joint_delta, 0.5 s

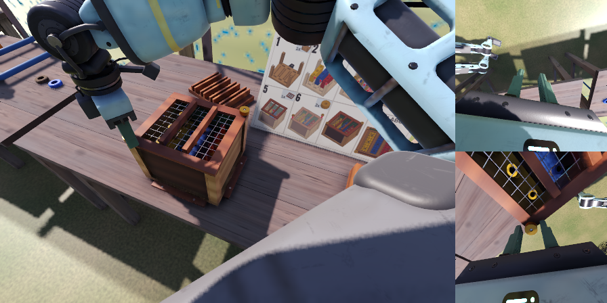R joints 141 4 -114 74 -61 75 143, 550 9 163, 0 3 -100, -99 -14 0, 36. L joints 149 62 -94 97 108 -111 -40, 469 384 315, 0 -1 -100, 97 22 0, 30. Torso joints 383. Base. Head -29 52. Camera 189 -36 479, 55 -30 -78, -48 -88 0

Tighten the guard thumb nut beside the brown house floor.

R536515521505521538497500 B500500500
